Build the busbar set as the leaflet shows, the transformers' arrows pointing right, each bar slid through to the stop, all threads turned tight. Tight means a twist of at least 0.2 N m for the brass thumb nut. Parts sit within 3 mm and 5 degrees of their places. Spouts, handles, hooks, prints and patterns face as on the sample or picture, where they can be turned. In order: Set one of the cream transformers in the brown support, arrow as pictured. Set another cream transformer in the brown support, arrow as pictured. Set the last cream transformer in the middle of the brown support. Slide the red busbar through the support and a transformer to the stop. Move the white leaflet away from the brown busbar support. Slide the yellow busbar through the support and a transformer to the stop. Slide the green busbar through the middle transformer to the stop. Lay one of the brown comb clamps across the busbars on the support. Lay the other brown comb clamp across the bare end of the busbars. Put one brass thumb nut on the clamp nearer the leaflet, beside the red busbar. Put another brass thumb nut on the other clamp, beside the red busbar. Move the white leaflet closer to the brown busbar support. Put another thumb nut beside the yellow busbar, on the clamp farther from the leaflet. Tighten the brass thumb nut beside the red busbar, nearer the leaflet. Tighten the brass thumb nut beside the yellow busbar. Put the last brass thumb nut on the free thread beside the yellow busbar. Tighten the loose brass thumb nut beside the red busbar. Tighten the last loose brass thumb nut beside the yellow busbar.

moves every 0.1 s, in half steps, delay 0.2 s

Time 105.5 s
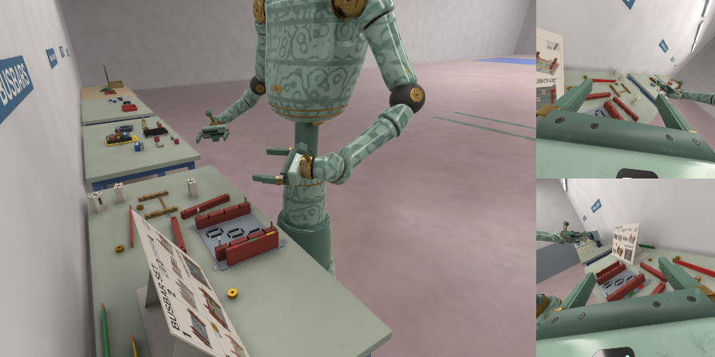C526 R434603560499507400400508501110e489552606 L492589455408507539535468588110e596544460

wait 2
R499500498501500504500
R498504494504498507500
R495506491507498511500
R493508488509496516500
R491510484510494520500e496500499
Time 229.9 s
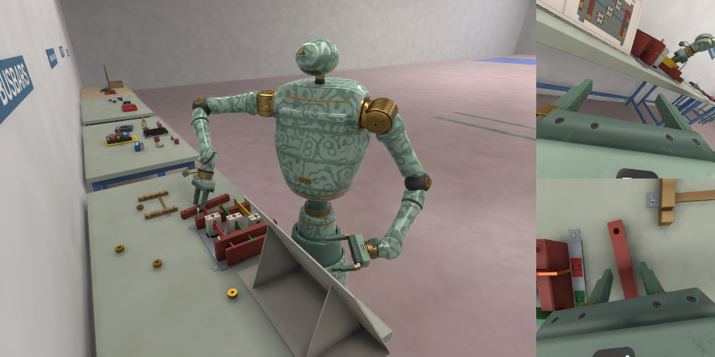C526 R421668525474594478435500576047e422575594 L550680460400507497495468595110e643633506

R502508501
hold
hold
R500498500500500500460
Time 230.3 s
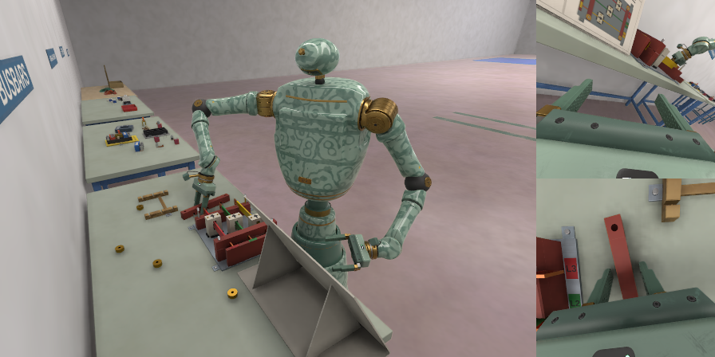C526 R421671525474594478435500576047e422576593 L550680460400507497495468595110e643633506

R500498500500500500460
R500500500500500500460
R500500500500500500477
hold
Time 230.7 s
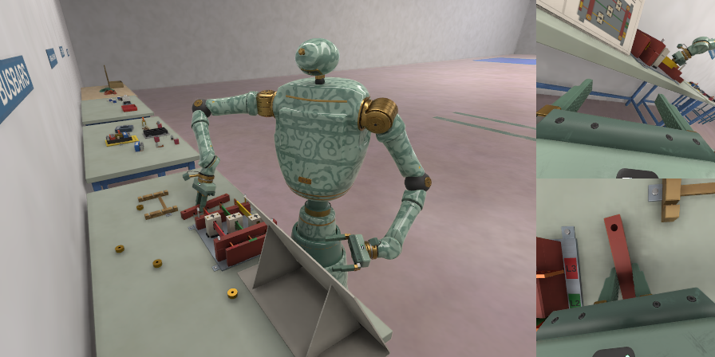C526 R421670525474594478435500576023e422576593 L550680460400507497495468595110e643633506

hold
R500492500
R502480499
R507464496500502500500
R513450488500506500500
R526438474500508500500
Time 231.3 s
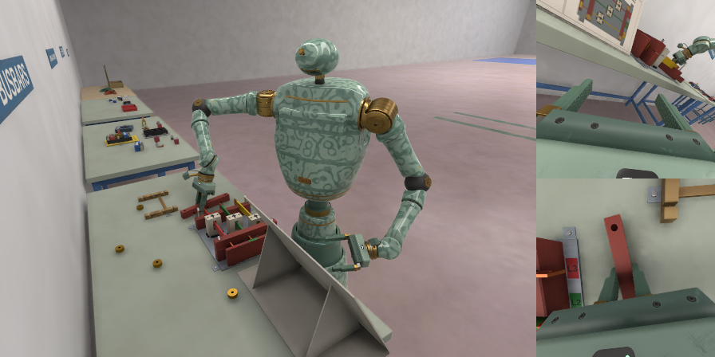C526 R421668524474594478435500576023e422575595 L550680460400507497495468595110e643633506

R539434459500510500500
R547436450500512500500
R552438445500512500500
R553444444499510498500
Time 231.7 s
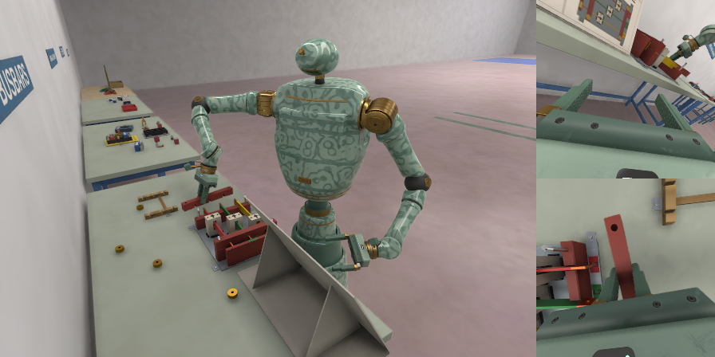C526 R427655518472594479440500580023e421571589 L550680460400507497495468595110e643633506

R552450447499510498500e500474423
R546466455500510500500
R537480461500508500500
R524498475
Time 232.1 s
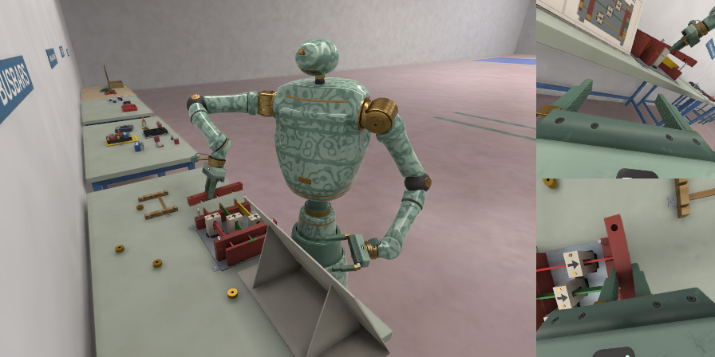C526 R439643506471594482448500585023e421567572 L550680460400507497495468595110e643634506

R510508491500502500500
R502506499
hold
hold
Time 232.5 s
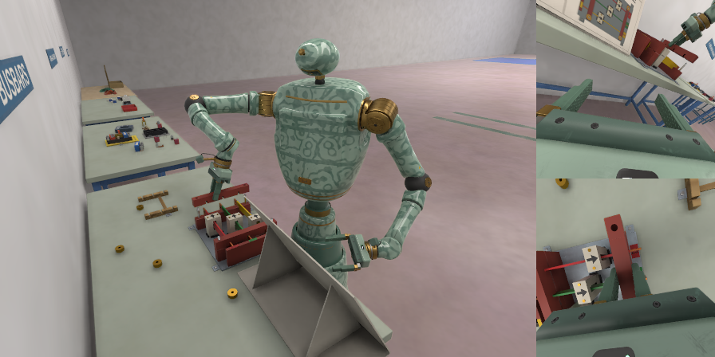C526 R443644501470594483451500587023e421567567 L550680460400507497495468595110e643634506

R502504499501500498500
R500510500
R500512500
R502512501
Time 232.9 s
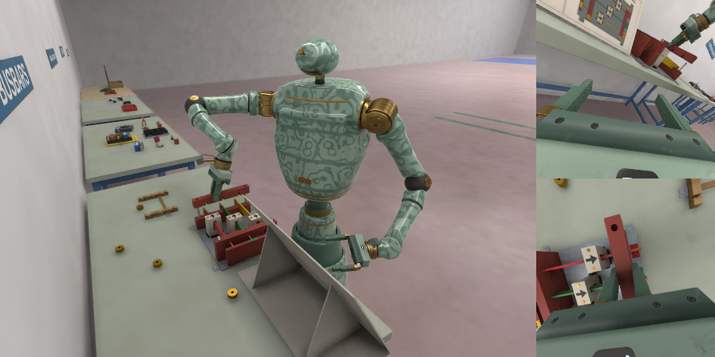C526 R443645501471594483451500587023e421568566 L550680460400507497495468595110e643634506

R502510501
R501508502
hold
hold
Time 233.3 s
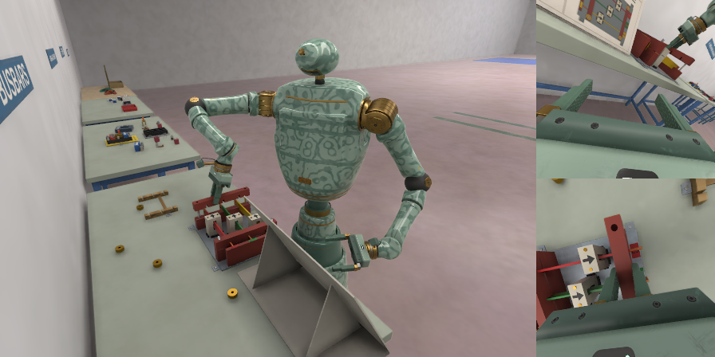C526 R443648501471594483450500587023e421570566 L550680460400507497495468595110e643634506

hold
R502504499
R502512499
R501518502
R501520502
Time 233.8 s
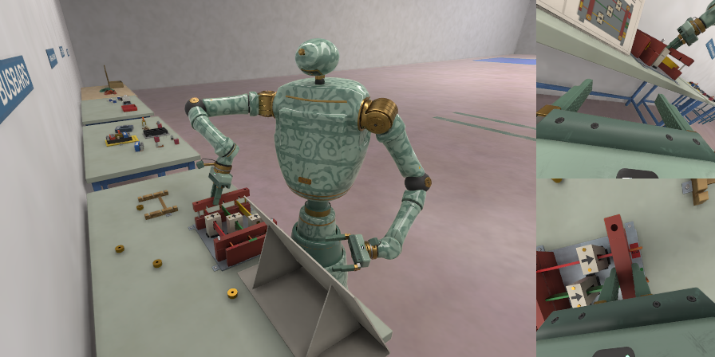C526 R443649501471594483450500587023e421571565 L550680460400507497495468595110e643634506

R502520501
R502516499
R501514502
R501512502
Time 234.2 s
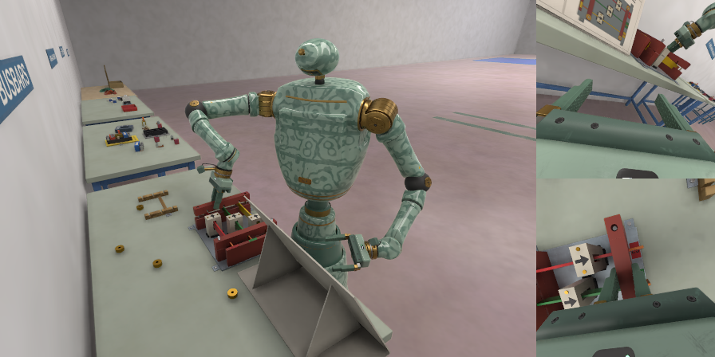C526 R443654501471594483450500587023e422574565 L550680460400507497495468595110e643634506

R500510500
R502508499
hold
hold
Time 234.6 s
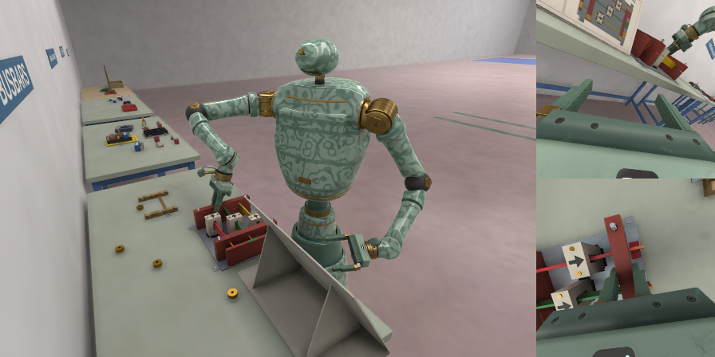C526 R443657501470594483451500587023e422575564 L550680460400507497495468595110e643634506

R502506501500500500514
hold
R500502500
hold
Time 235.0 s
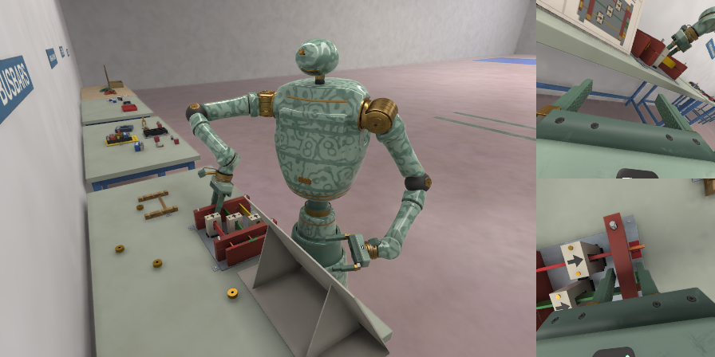C526 R443658501470594483451500587037e422575564 L550680460400507497495468595110e643634506

R500496500
R500486500
R500472500
R500456500500498500500
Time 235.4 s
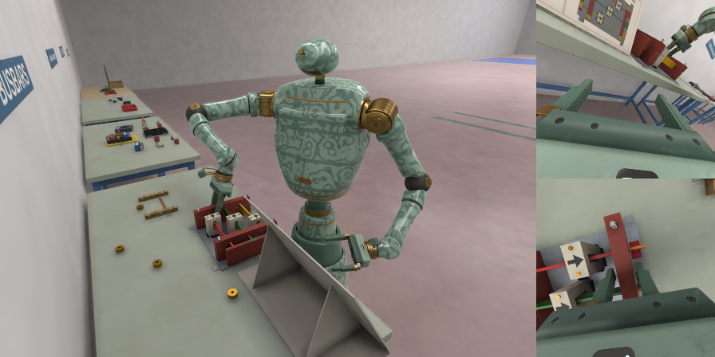C526 R443656501470594483451500587037e422575564 L550680460400507497495468595110e643634506

R497442495500496500500e498462507
R482438472497490505500
R465444447496484507515
R451468426496480507500
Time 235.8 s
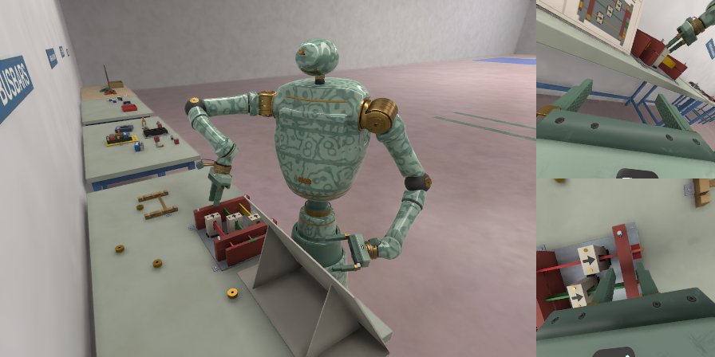C526 R441645498470593481447500585037e421568565 L550680460400507497495468595110e643634506

R444492415496480507500
R443510412493480506500
R443518412491478506500
R446524413492478508500e515520455
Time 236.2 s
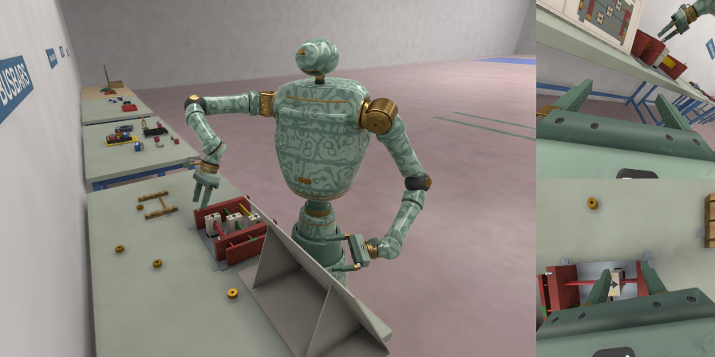C526 R429642480469591473435500576052e423568559 L550680460400507497495468595110e643634506

R446528415492478508500
R446530415491480506500
R446534415491480506500
R449536418491478506500
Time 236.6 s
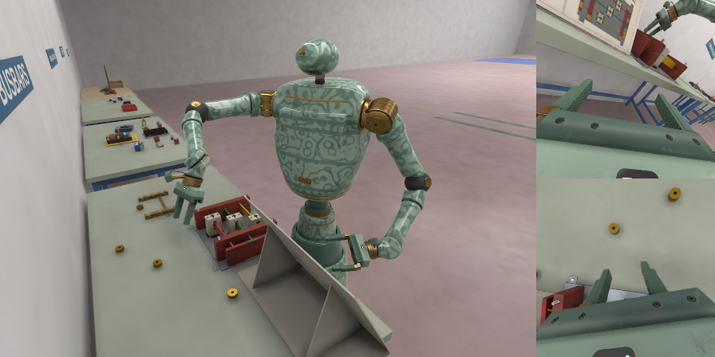C526 R417647461469588463423500564052e427573549 L550680460400508497495468595110e643633506

R452538422491480505500
R460538434491484505500
R470538450493486504500
R482532472495490503500
